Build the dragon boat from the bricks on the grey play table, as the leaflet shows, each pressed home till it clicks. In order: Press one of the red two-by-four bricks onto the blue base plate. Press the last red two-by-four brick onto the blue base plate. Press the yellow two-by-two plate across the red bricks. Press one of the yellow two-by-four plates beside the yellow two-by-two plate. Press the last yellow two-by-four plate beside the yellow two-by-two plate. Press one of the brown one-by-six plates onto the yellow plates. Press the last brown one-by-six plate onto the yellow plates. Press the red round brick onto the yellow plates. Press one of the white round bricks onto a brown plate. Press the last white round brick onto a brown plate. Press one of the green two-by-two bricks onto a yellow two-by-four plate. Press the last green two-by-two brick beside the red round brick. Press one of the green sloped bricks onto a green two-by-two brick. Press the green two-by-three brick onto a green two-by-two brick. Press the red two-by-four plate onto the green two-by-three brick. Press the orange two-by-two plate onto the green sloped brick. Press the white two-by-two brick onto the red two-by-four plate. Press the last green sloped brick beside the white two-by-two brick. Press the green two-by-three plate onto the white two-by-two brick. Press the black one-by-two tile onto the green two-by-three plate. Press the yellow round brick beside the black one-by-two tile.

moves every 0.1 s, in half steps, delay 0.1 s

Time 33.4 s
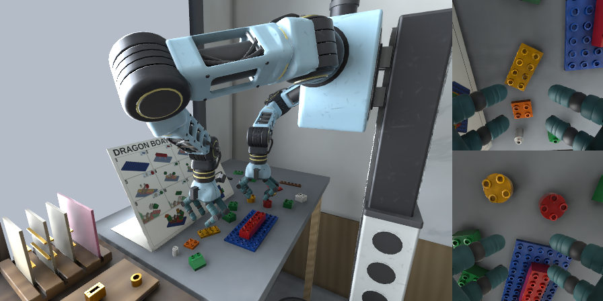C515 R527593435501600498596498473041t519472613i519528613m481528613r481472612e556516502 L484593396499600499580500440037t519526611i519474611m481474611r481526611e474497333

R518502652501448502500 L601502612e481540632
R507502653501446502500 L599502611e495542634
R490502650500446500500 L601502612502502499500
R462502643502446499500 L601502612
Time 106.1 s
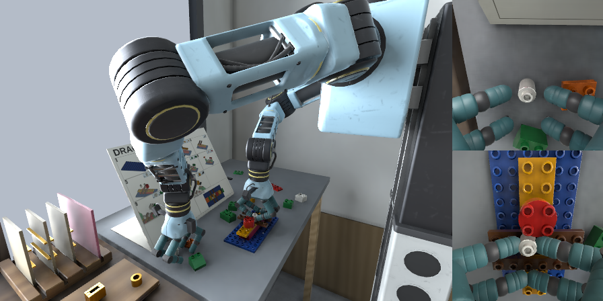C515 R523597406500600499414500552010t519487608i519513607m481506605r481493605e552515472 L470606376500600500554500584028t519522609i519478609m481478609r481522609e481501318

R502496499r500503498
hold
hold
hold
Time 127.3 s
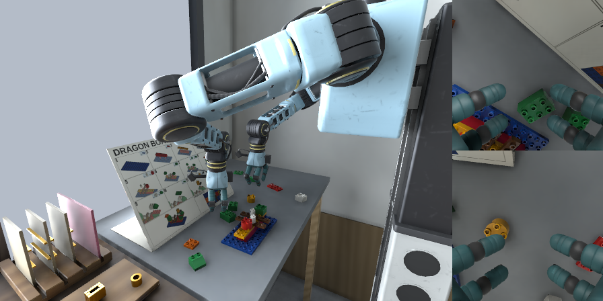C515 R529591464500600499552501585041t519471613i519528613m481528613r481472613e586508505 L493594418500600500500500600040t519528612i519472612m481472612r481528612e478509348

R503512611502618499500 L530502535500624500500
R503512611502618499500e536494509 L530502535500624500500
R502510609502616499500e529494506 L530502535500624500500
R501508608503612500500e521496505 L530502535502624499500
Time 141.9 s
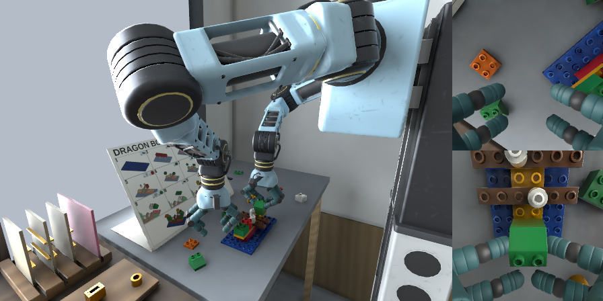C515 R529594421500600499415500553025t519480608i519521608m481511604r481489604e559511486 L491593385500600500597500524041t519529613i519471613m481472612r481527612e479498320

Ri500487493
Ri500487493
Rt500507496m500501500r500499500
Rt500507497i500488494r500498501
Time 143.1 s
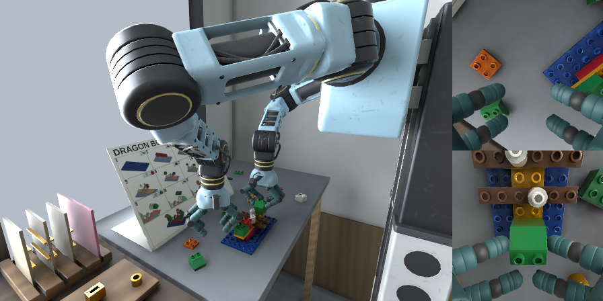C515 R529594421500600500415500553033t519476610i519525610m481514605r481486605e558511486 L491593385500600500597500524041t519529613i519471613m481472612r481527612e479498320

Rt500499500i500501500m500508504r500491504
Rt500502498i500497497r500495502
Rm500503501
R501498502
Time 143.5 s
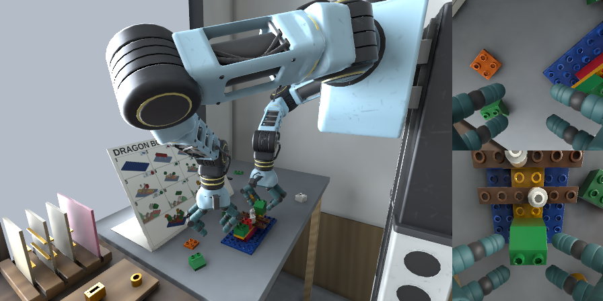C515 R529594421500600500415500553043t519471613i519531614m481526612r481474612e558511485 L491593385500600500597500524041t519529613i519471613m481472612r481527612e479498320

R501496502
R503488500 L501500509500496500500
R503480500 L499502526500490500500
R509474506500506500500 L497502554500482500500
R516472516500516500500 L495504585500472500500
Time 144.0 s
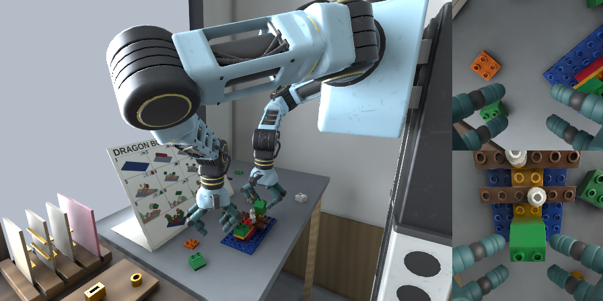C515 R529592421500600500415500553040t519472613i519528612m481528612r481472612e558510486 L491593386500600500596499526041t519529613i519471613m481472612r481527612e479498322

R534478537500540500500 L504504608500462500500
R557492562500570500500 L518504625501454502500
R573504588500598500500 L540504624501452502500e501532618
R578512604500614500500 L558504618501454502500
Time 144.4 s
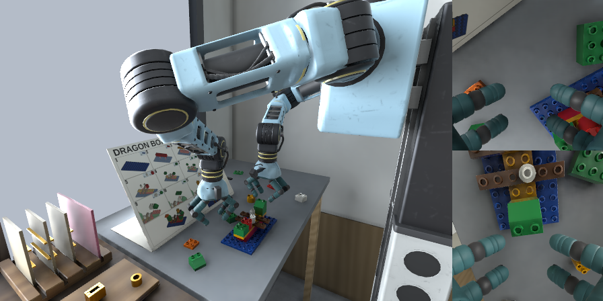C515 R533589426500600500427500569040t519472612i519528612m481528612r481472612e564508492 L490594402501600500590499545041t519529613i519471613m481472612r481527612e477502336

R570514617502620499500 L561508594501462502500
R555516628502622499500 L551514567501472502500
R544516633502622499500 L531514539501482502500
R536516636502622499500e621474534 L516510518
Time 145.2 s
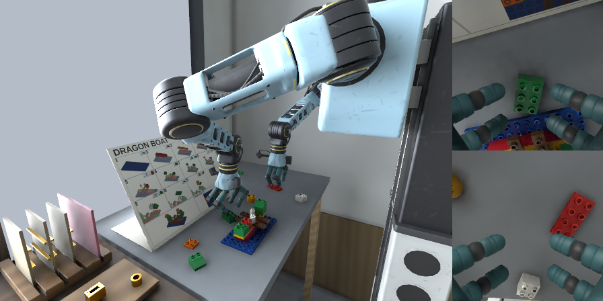C515 R550594469500600499555501584040t519472612i519528612m481528612r481472612e605504509 L501597422500600500574500567041t519529613i519471613m481472612r481527612e480509356

R514520554503548500500
R508512524502524499500
R501504509
hold
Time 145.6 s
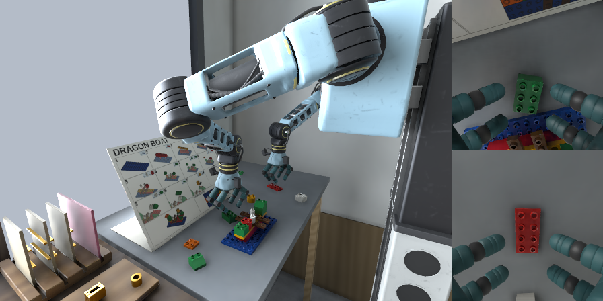C515 R553597481500600500581500559040t519472612i519528612m481528612r481472612e612502509 L501597422500600500574500567041t519529613i519471613m481472612r481527612e480509356

hold
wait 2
L500500497
R499498496 L499500496
R498498494
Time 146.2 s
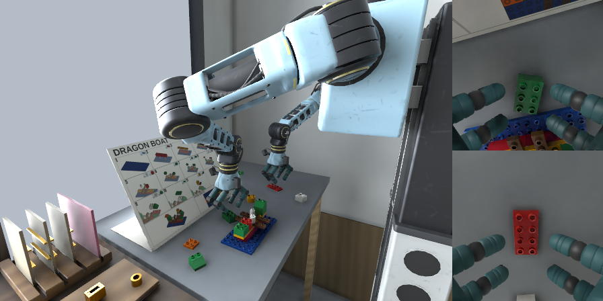C515 R553597481500600500581500558040t519472612i519528612m481528612r481472612e612502509 L501597422500600500574500567041t519529613i519471613m481472612r481527612e480509356

hold
hold
hold
hold
L504508495500512500500
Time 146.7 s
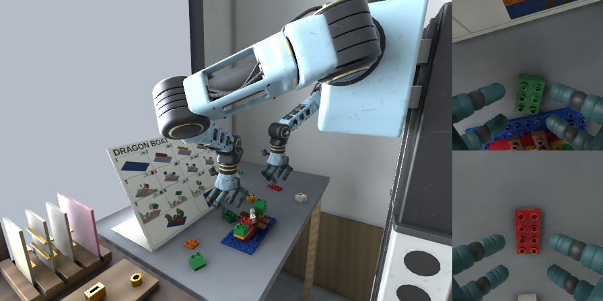C515 R553597480500600500581500558040t519472612i519528612m481528612r481472612e612503509 L501597421500600500574500567041t519529613i519471613m481472612r481527612e480509356

L505518494500522500500
L508530494500526500500
L506538495500520500500
L505538496502512499500
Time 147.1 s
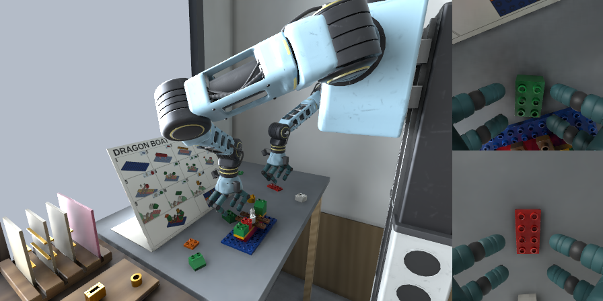C515 R553597480500600500581500558040t519472612i519528612m481528612r481472612e612503509 L501600421500600499581500559041t519529613i519471613m481472612r481527612e480510356

L502530496
L502518496
L500508497501500502500
hold
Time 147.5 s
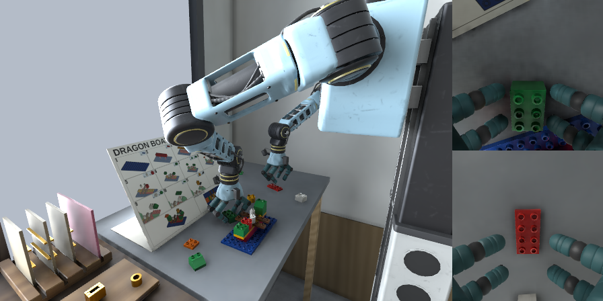C515 R553597480500600500581500558040t519472612i519528612m481528612r481472612e612503509 L502605421501600500583500556041t519529613i519471613m481472612r481527612e481513357

hold
hold
Lt500491496i500509496m500509497r500492497
Lr500491497
Lt500492497i500508497m500509497
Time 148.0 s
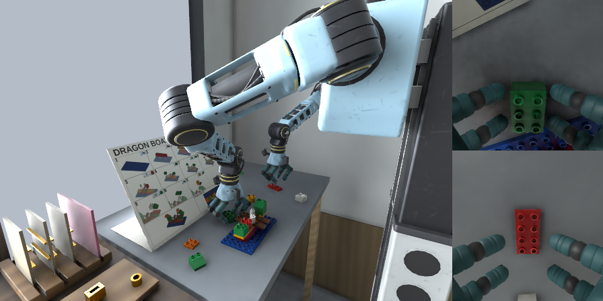C515 R553597480500600500581500558040t519472612i519528612m481528612r481472612e612503509 L502606421500600500583500556038t519527612i519473612m481473612r481527612e481513357

Li500499499m500499499r500501499
Lt500492496i500506495m500506495r500494495
Lt500488492i500514490m500514490r500487490
Lt500486490i500519486m500518486r500483487
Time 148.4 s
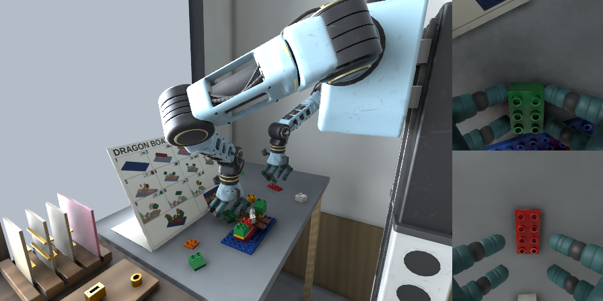C515 R553597480500600500581500558040t519472612i519528612m481528612r481472612e612503509 L502606421500600500583500556028t519520609i519476610m481477610r481522610e481513357

Lt500488492i500518488m500517489r500485490
L502496499m500516489r500486491
L502494499
L498482501500502500500i500518488
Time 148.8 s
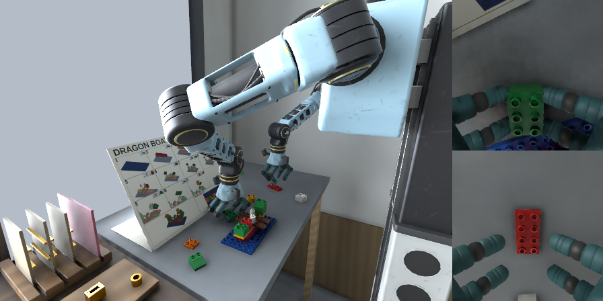C515 R553597480500600500581500558040t519472612i519528612m481528612r481472612e612503509 L502606421500600500583500556025t519518608i519477609m481479608r481520608e481513357

L492466503
L480452500500516500500
L467446489500540500500
L468442462500570500500
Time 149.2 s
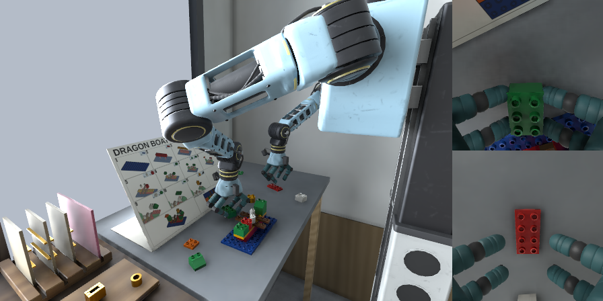C515 R553597480500600500581500558040t519472612i519528612m481528612r481472612e612503509 L501601421500600500584500554025t519518608i519477609m481479608r481520608e480510356

L487438421500596500500
L510436387499612498500
L524434369497620500500
L540444370497610500500
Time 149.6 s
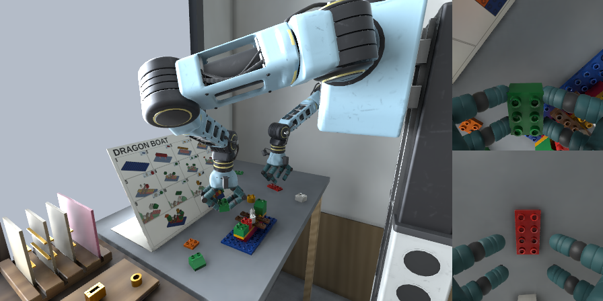C515 R553597480500600500581500558040t519472612i519528612m481528612r481472612e612503509 L497591411499600501600501508025t519518608i519477609m481479608r481520608e476501346

L561460382497592500500e503456414
L565488409497564500500
L549520445497536500500i500518487r500487492
L527534473
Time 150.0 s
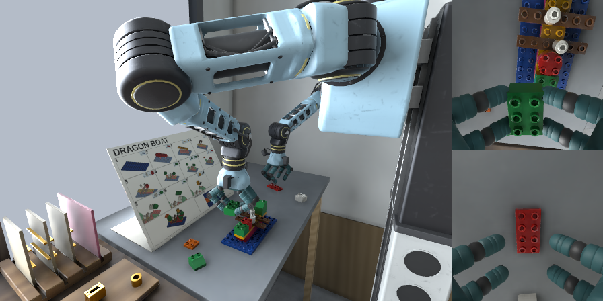C515 R553597480500600500581500558040t519472612i519528612m481528612r481472612e612503509 L505583391499600501588502453025t519518608i519477609m481479608r481520608e476493330

L510528490
hold
hold
hold
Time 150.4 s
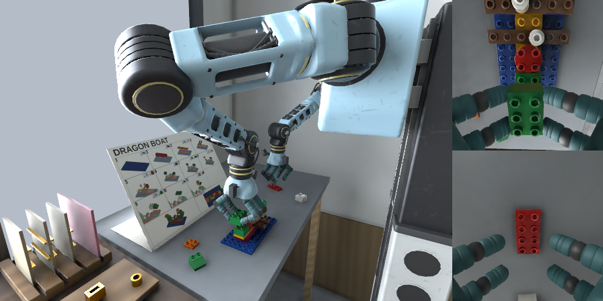C515 R553597480500600500581500558040t519472612i519528612m481528612r481472612e612503509 L508588388499600500585501447025t519518608i519477609m481479608r481520608e476495330

hold
R502520499m500499500 L504510499503504500500
R503538500t500503499i500496499m500496499r500504499 L506520501504508502500
R502548499t500502499i500499499m500499499r500501499 L504524499504508502500
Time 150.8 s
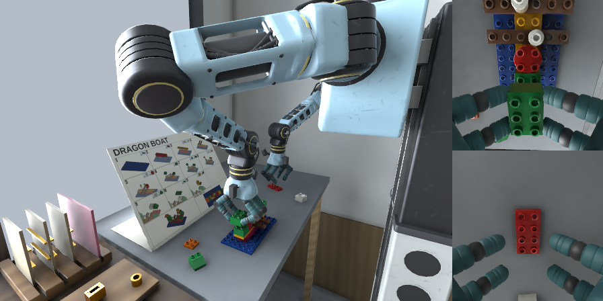C515 R553597480500600500581500558040t519472612i519528612m481528612r481472612e611503509 L509588388499600501585501447025t519518608i519477609m481479608r481520608e476496330

R502540499t500504499i500494498m500495498r500506498 L502520499
R502526499t500499500i500501500m500501500r500499500 L502516499
R502512499t500502498i500496498m500496498r500504498 L502512499
Rt500499499i500502500m500502500r500498500 L502510499
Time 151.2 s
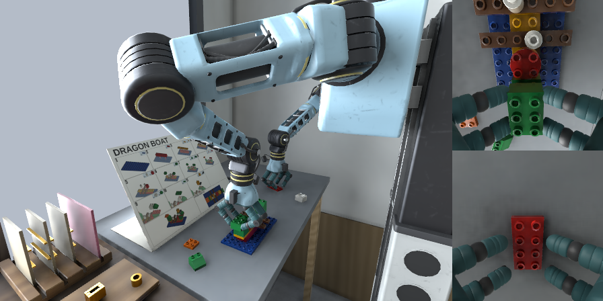C515 R553605480501600500581499558034t519475612i519525611m481525611r481476611e609506508 L509592388499600502583502444025t519518608i519477609m481479608r481520608e476498331

Rr500498500
Lr500487493
hold
hold
hold
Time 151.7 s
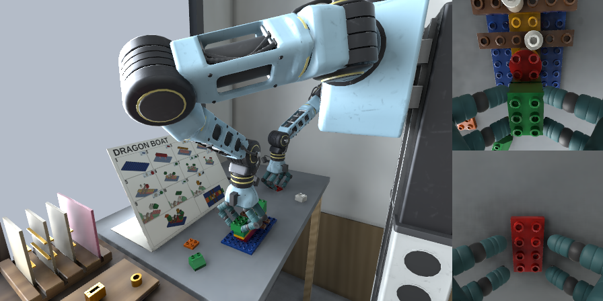C515 R553605480500600500581500558036t519474610i519526611m481526611r481474611e609506508 L509593388499600502583502444025t519518608i519477608m481479608r481520608e476498331

hold
hold
R501498502
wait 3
L502508499
R500500497 L502512499
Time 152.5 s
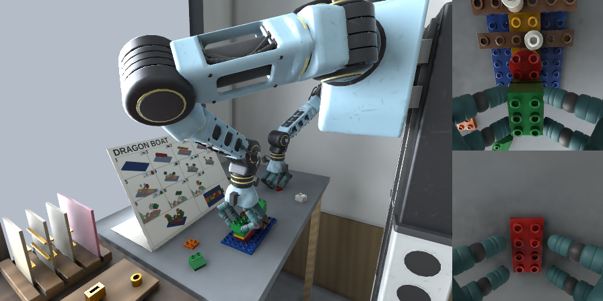C515 R553605481500600500581500558036t519474610i519526611m481526611r481474611e609506508 L509593388499600502583502444025t519518608i519477608m481479608r481520608e476498331

L503514500
L503514500
hold
hold
L502504499
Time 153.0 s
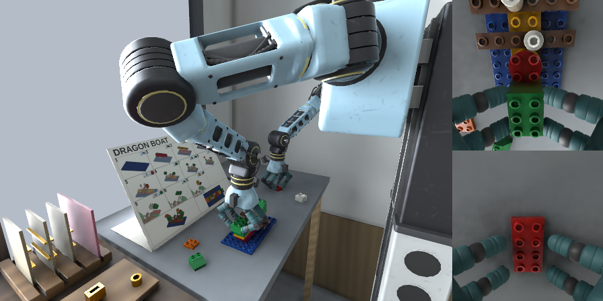C515 R553605480500600500581500558036t519474610i519526611m481526611r481474611e609506508 L509594388499600503583503444025t519518607i519477608m481479608r481520607e476499331

L500500497t500488493m500516489r500485490
L500500497500500500500
hold
L502500499
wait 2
Rt500510498i500490498m500490498r500510498 Lt500494496i500510495m500509495r500492495
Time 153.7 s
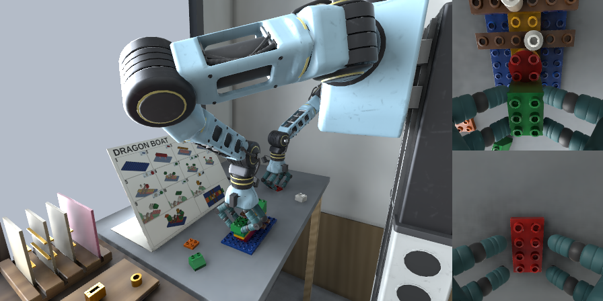C515 R553605481500600500581500558036t519474610i519526611m481526611r481474611e609506508 L509594388499600502583502444025t519518608i519477608m481479608r481520607e476499331

Lt500500499i500499500m500500499r500500499
Rt500509499 Lt500502500i500498500m500498500r500502500
Rt500505500i500494499m500494499r500506499 Lt500504500i500498501m500497501r500503501
Rt500505500i500495500m500495500r500505500 Lt500508504i500493506m500494505r500506504
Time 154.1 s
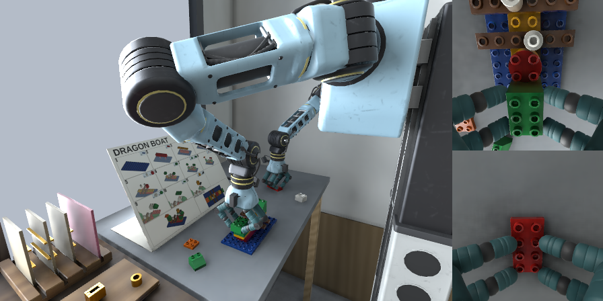C515 R553605481500600500581500558018t519484609i519517609m481517609r481482609e609506508 L509594388499600503583502444029t519520608i519475609m481476608r481522608e476499331

Rt500505500i500495500m500495500r500505500 Lt500509506i500491508m500493507r500507506
Rt500500499i500500499m500495500r500505500 Lt500506505m500496504
Rt500503497i500495496m500495497r500504497 Lt500502502i500501500m500499501r500503502
Rt500506495i500490493m500491493r500508493 Li500503497m500501499
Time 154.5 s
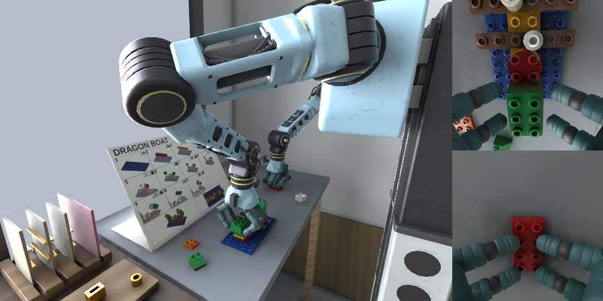C515 R553605481500600500581500558014t519485610i519516610m481515610r481485610e609506508 L509594388499600502583502444045t519529613i519468616m481471614r481528613e476499331

Rt500508494i500487491m500487490r500512490 Li500504497
L502498499
L500494497
R502498499 L500488497
R502494499 L502480499
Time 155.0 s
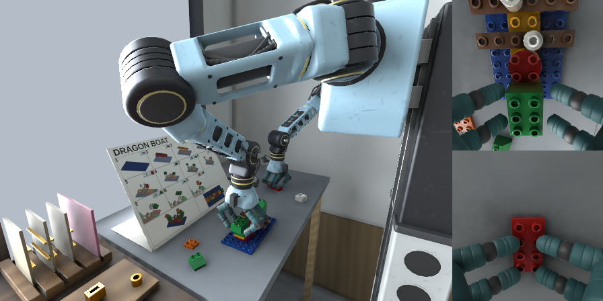C515 R553605481500600500581499558014t519485609i519516609m481515610r481485609e609506508 L509593388499600502583502444041t519529613i519471613m481472613r481529613e476499331

R500484497 L496474498
R497466492500496503500 L485468496
R481454470500482500500 L459468490
R457452437500460500500e452498502 L421472483499500498500e512476445
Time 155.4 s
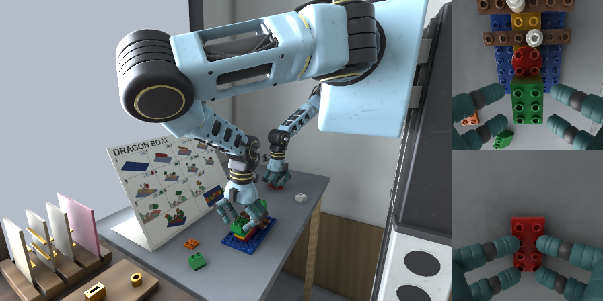C515 R553603480500600500581500559014t519485609i519516609m481515610r481485609e610505509 L508590388499600503583502444041t519529613i519471613m481472613r481529613e476496329

R437456405500438500500e413510496 L388480475e518478436
R423460386500424500500e389516486 L365484469497500500500
R418462376500420500500e375518474 L359484468497500500500
R417464375500418500500e367514463 L362484469
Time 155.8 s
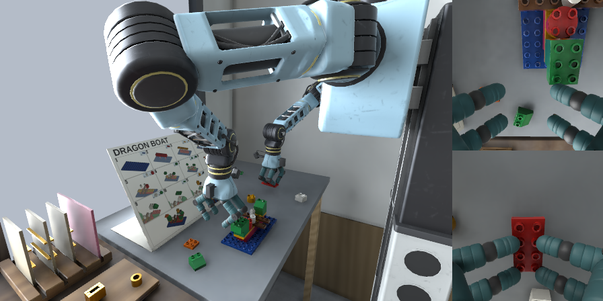C515 R546596470500600500565500576014t519485609i519516609m481515610r481485609e599506508 L495586386500600502583501444041t519529613i519471613m481472613r481528613e479492319

R421464372500416500500 L380484473
R424464370500416500500 L406488479498500501500
R429462367498416501500 L438490486
R436464364498416501500
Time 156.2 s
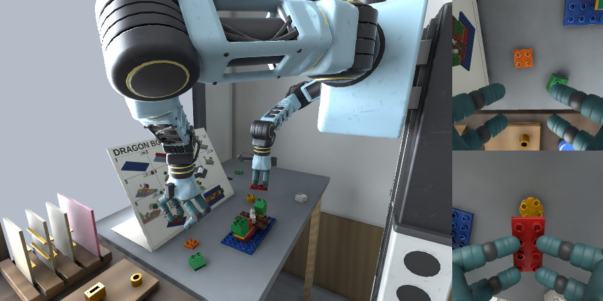C515 R531590449500600501522499598014t519485609i519516609m481515610r481485609e576508501 L472584381500600501583500444041t519529613i519471613m481472613r481528613e480489314

R443464359498418501500
R450464359498418501500 L500498500
R453462356498418501500
R456462357498418501500
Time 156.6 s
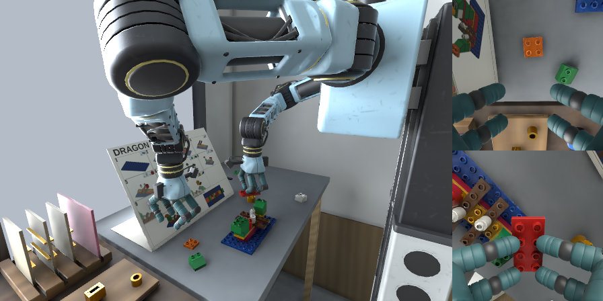C515 R519583422501600501467500594014t519485609i519516609m481515610r481485609e557508485 L466583379500600500583500444041t519529613i519471613m481472613r481528613e480489314

R459468357498418501500
R460476362498420501500
R467494386500434503500
R479520426498458504500t500508496m500487489
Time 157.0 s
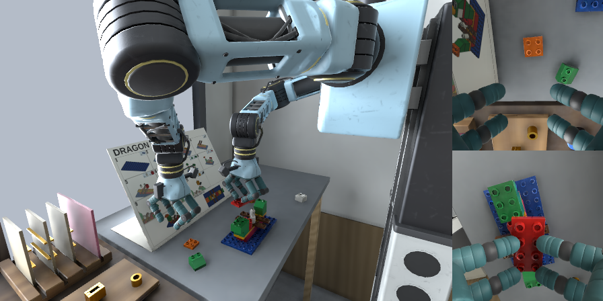C515 R511578398501600501427500568014t519485609i519516609m481515610r481485609e544506465 L466583379500600500583500444041t519529613i519471613m481472613r481528613e480489315

R492532464498478504500
hold
R500512500498498501500
hold
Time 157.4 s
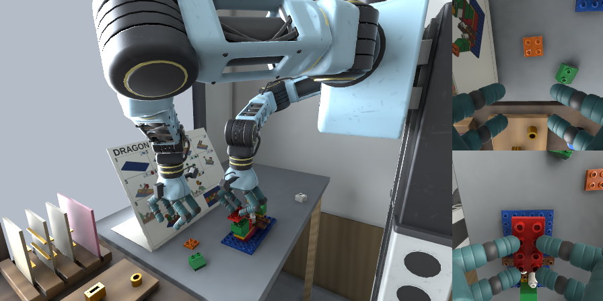C515 R509582388500600501415500553014t519485609i519516609m481515609r481485609e542507454 L466583379500600500583500444041t519529613i519471613m481472613r481528613e480489315

hold
hold
hold
hold
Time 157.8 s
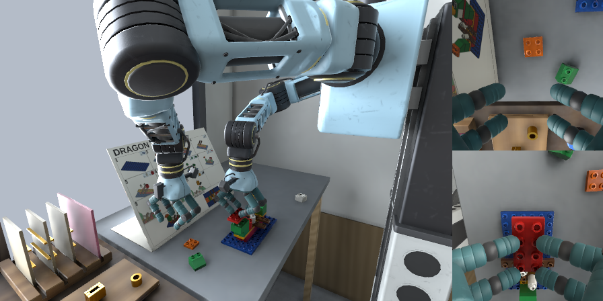C515 R508582388500600500415500553014t519485610i519516609m481515609r481485609e542508454 L466583379500600500583500444041t519529613i519471613m481472613r481528613e480489315

R504498502 L504498502
R505500504 L505498504
hold
R504500502
hold
